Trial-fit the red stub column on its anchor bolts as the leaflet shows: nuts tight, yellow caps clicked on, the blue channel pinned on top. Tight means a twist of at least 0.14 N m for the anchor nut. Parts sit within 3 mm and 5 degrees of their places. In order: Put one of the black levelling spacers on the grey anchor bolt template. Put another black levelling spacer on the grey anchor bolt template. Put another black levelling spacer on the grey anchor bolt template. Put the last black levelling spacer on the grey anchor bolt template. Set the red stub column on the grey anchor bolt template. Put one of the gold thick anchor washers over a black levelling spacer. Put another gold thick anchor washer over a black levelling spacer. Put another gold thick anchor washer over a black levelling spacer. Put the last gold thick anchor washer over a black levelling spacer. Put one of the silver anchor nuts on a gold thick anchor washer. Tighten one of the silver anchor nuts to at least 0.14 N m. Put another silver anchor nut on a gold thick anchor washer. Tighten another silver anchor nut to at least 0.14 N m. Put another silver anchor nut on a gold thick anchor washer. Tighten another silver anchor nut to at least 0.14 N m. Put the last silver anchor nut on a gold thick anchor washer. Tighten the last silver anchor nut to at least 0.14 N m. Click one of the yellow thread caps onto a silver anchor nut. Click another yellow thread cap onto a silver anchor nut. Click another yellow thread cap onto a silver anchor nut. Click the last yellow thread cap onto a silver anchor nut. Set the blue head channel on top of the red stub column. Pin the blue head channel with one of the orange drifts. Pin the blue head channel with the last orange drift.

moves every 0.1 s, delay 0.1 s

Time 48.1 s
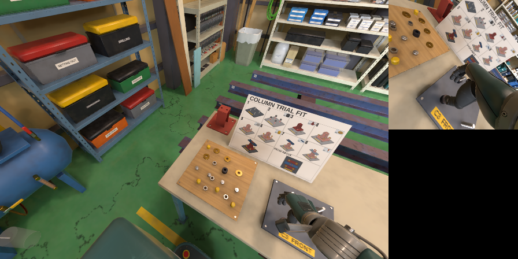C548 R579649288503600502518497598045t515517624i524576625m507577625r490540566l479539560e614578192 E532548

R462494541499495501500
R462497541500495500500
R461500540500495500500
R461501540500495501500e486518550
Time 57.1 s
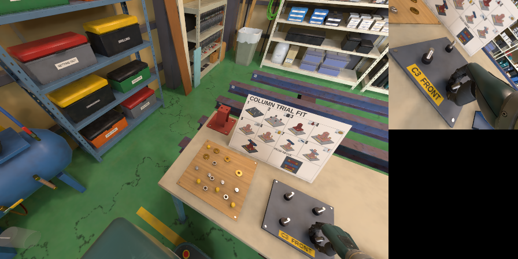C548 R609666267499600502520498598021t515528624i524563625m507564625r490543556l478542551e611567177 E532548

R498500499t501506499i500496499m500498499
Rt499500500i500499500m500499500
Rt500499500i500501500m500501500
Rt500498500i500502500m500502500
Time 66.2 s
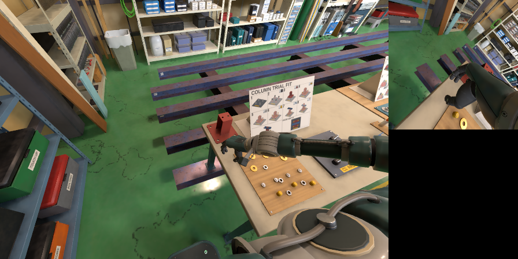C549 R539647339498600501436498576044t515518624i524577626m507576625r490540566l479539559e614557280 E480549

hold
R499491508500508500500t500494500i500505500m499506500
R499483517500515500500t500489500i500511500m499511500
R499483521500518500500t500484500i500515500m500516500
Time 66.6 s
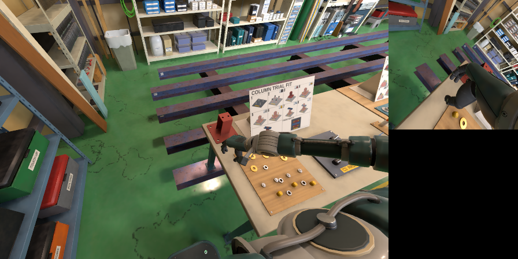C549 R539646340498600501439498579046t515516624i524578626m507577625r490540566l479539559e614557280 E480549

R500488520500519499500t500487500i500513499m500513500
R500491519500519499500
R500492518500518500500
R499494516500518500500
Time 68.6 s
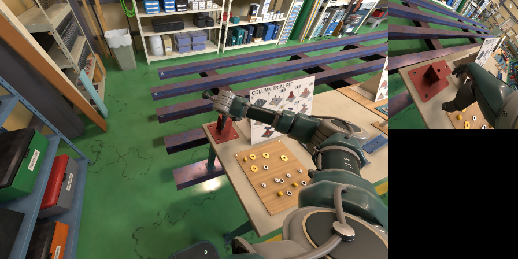C549 R540633379500600500568500573080t515499624i524595625m506594625r490540566l479539559e589578308 E480549

R500498519500518500500
R500499520500519499500
R500501521500518499500
R500509520501516500500
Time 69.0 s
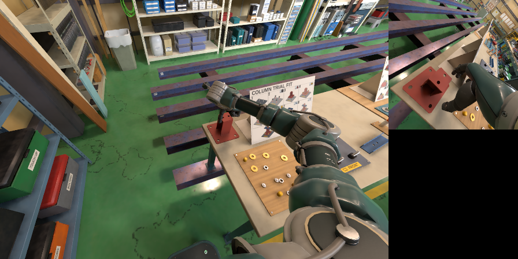C549 R541633387500600499586500552080t515499624i524595625m506594625r490540566l479539559e578581315 E480549

R500516517501514500500
R500511509
R499503502501502500500
R500499498
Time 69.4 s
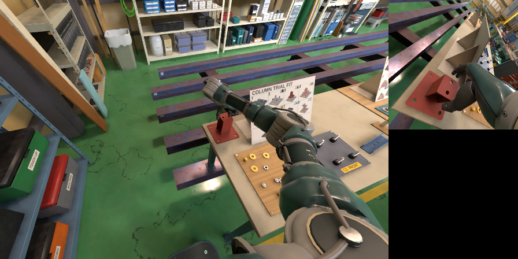C549 R541638395500600499594500534080t515499624i524595625m506594625r490540566l479539559e568583319 E480549

hold
hold
hold
R499507500
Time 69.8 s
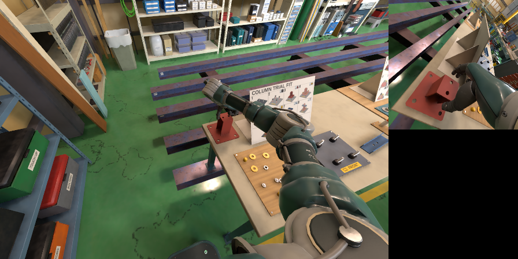C549 R541638395500600500594500534080t515499624i524595625m506594625r490540566l479539559e568583319 E480549

R500515500500501499500
R500516499
R500513499500500500500
R500510499
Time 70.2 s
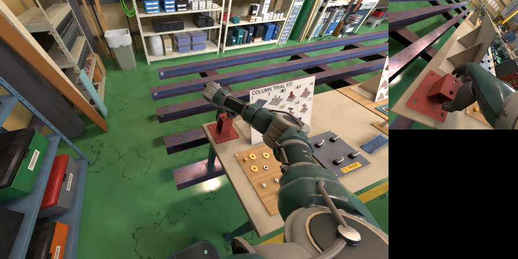C549 R541643395501600500594499533080t515499624i524595625m506594625r490540566l479539559e566585319 E480549

R500508498
hold
hold
R499499499
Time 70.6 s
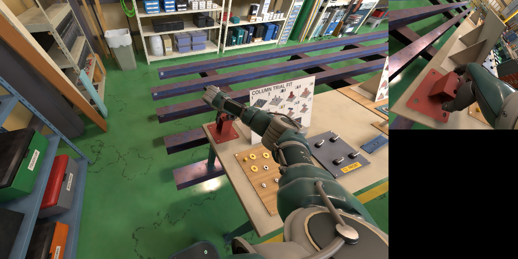C549 R541647395500600500594500534080t515499624i524595625m506594625r490540566l479539559e565587318 E480549

hold
Rt500503500i499495500m500497500
Rt500505500i499493500m500495500
Rt500505500i500492500m500495500
Rt500505500i500493500m500495500
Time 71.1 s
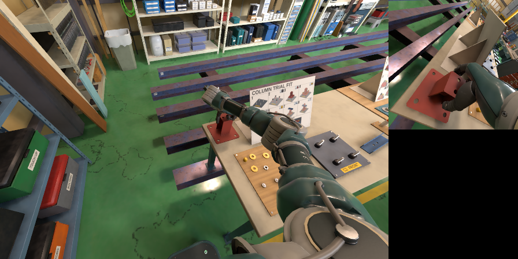C549 R541647395500600500594500534072t515503624i523589625m506591625r490540566l479539559e565587319 E480549

Rt500505500i500493500m500495500
Rt500505500i500493500m500495500
Rt500505500i500494500m500495500
Rt500505500i500495500m500495500
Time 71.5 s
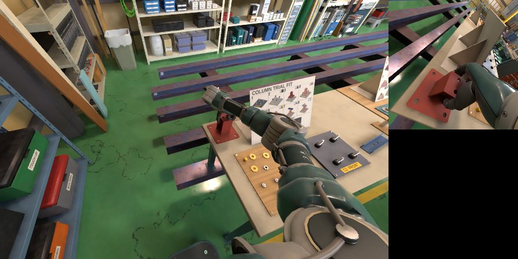C549 R541647395500600500594500534059t515509624i524580625m506585625r490540566l479539559e565587319 E480549

Rt500505500i500496500m500495500
Rt500504500i500496500m500495500
Rt500504500i500496500m500495500
Rt500504500i500496500m500495500
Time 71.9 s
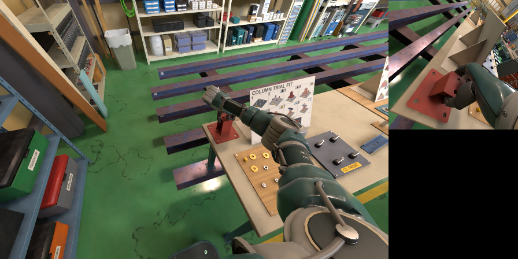C549 R541647395500600500594500534048t515514624i524575625m506579625r490540566l479539559e565587319 E480549

Rt500504500i500501500m500496500
Rt500504500m500496500
Rt500499500m500496500
Rm500496500
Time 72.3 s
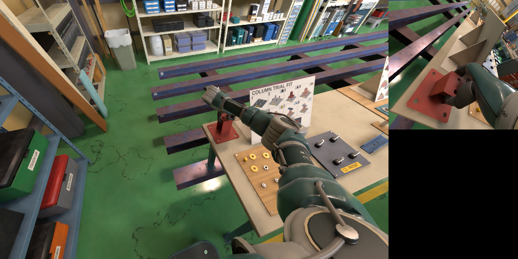C549 R541647395500600500594500534042t515518624i524575625m506573625r490540566l479539559e565587319 E480549

Ri500501500m500496500
Rm500496500
Rm500496500
Rm500496500
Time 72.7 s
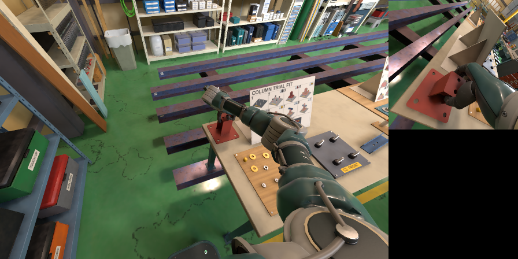C549 R541647395500600500594500534041t515516624i524576625m506568625r490540566l479539559e565587319 E480549

Rm500496500
Rm500496500
Rm500498500
Rt501514498i500495500m500495498r500500499l500500499
Rt502527494i499488498m500490495r500500497l500500497
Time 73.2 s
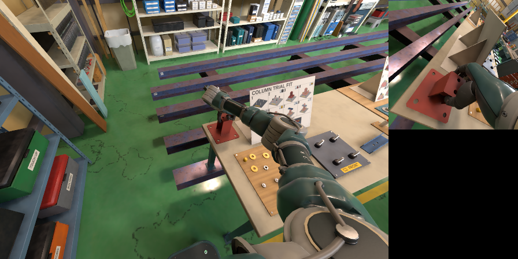C549 R541647395500600500594500534039t515516624i524576625m506564625r490540566l479539559e565587319 E480549

Rt503535489i498484497m499485493l501500497
Rt503530491r500500497
Rt502529491i499485497m499485494r500500497l501501498
Rl500500498
Ri499485497r500500497l500500498
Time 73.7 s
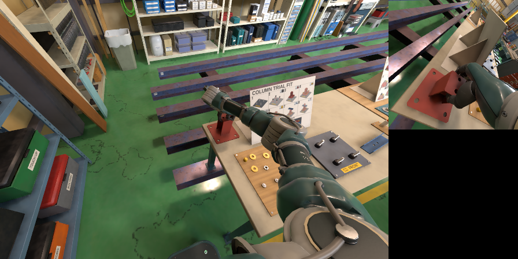C549 R541647395500600500594500534027t515524623i523572624m505561623r490540561l479540555e565587318 E480549

Rl500500498
R500496498r500501497l500501498
R500489498e501493503
R500481498
R499474499t503531490i499486497m501487495r500501498l500501498
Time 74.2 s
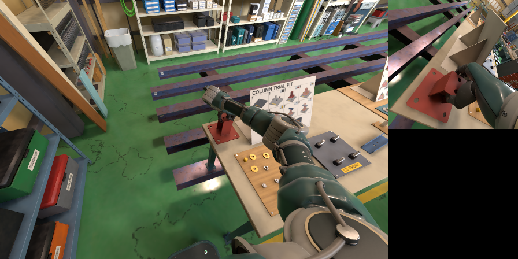C549 R541647394500600499594500534028t515524623i523571624m505561623r490541558l478541553e566586318 E480549

R498473498
R498476498
R499484499r499502499
hold
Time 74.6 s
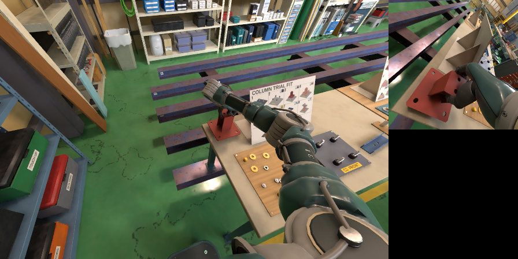C549 R541639395500600500594500534027t516524623i524571624m507561623r490542556l478542551e567583318 E480549

hold
hold
hold
R499492497
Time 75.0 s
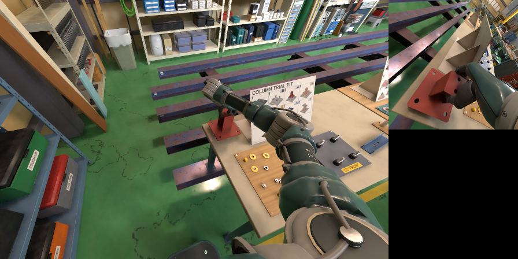C549 R541639394500600500594500534027t516524623i524571624m507561623r490543556l478542551e567583318 E480549

R498492497
R499493497
hold
hold
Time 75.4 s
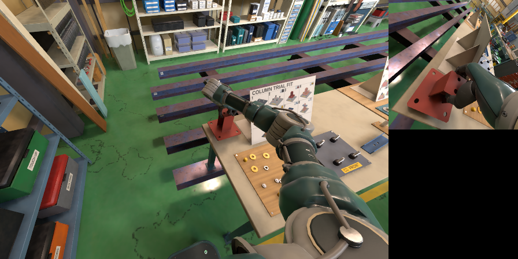C549 R541639394500600500594500534027t516524623i524571624m507561623r490543556l478542551e568583318 E480549

hold
R495490493500493500500t504531490i498487498m498486494
R491488487500486500500
R491488484500482500500t502531490
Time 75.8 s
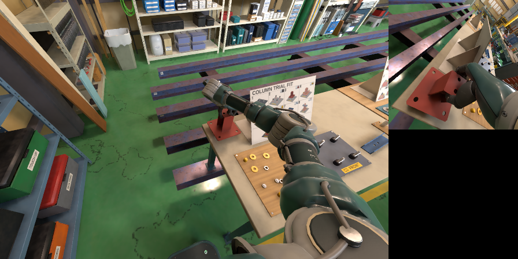C549 R540638393500600500592500540028t517524623i523572624m505561623r490543556l478542551e569583317 E480549

R492489484500481499500
R493489486500481499500t500530490i499485497m501487495
R493490488500481500500
R493490489500481500500e517492492
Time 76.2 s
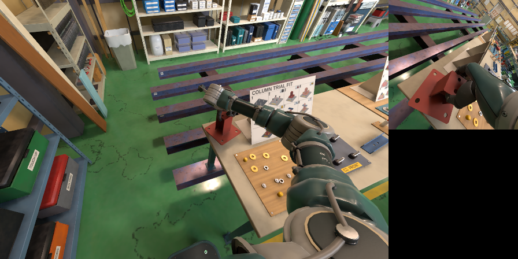C549 R536636387501600500577499564028t516524623i523572624m506561623r490543556l478542551e577582314 E480549

R494490488500481500500e516493492
R494490488500481500500e516492492
R495491488500481500500e515492492
R495491489500482500500e514492492
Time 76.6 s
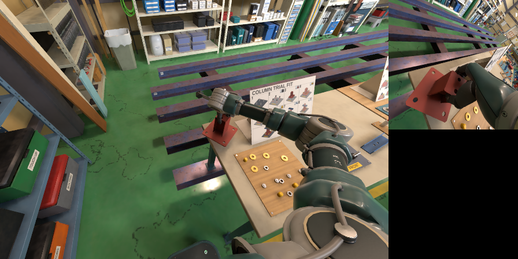C549 R534635383501600500555500583028t516524622i523572624m506561624r490543556l478542551e585579310 E480549

R495491489500482500500e514493491
R495491490500481500500e514492491
R495490490500481500500e514491491
R495490489500481500500e513491491
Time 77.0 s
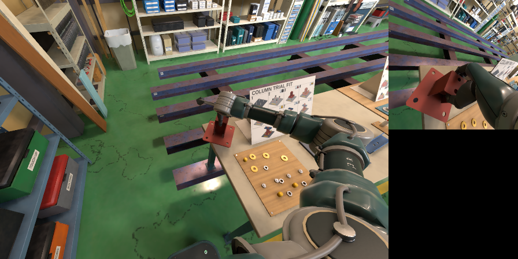C549 R532633379502600500530500596027t516524622i523572624m506561624r490543556l478542551e591576306 E480549

R496491489500481500500e513491490
R496491489500481500500e512492490
R496491490500481501500e511491491
R495491490500481501500e510491492
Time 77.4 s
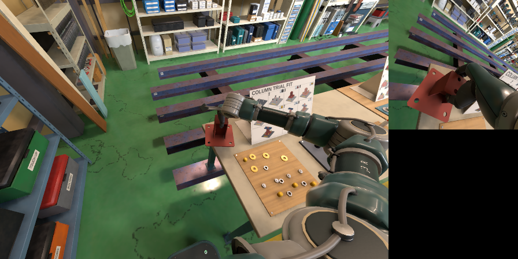C549 R531632375502600500501500600027t516524622i523572624m506561624r490543556l478542551e597573302 E480549

R496491490501482500500e509492492
R496491490501482500500e509491492
R496491489500481500500e508490493
R496491489500481501500
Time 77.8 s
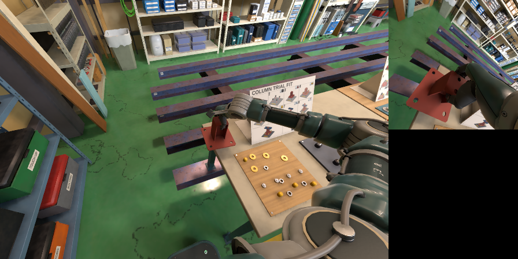C549 R529631371502600500473500596027t516524622i523572624m506561624r490543556l478542551e601569298 E480549

R496492490500481501500
R497492490500481500500
R496491490500481500500
R496491490500482500500
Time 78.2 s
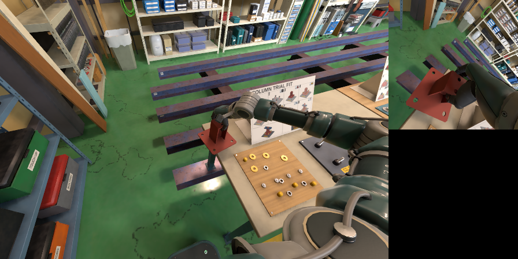C549 R528630368501600500446500584027t516524622i523572624m506561624r490543556l478542551e604567295 E480549

R496491489500482501500
R496491489500481501500
R497491489500481500500
R497491489500481500500
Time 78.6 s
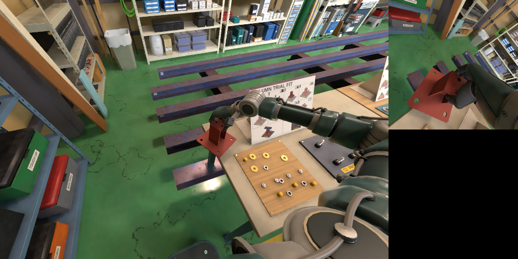C549 R527629364501600501425500566027t516524622i523572624m506561624r490543556l478542551e605565294 E480549

R496491489500481500500
R496491489500481500500
R496492489499481500500
R496492488499481500500
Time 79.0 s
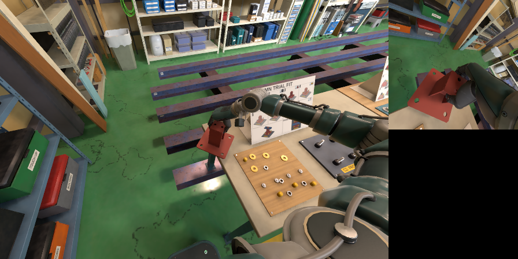C549 R525628360501600500409500542027t516524622i523572624m506561624r490543556l478542551e605565294 E480549

R496491488500481501500
R496491487500481501500
R496491487500481500500
R496491487499481499500
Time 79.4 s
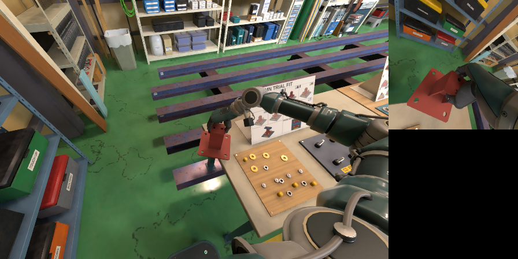C549 R524627355500600500401500515027t516524622i523572624m506561624r490543556l478542551e604566295 E480549

R496491487499481500500e494500508
R495491486500481500500
R495490484500481500500
R495491482499481500500
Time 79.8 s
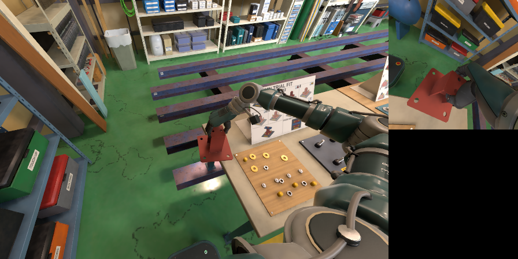C549 R523625350500600500401500486027t516524622i523572624m506561624r490543556l478542551e602566297 E480549

R495492482499483500500
R496494488500490500500
hold
R500494498
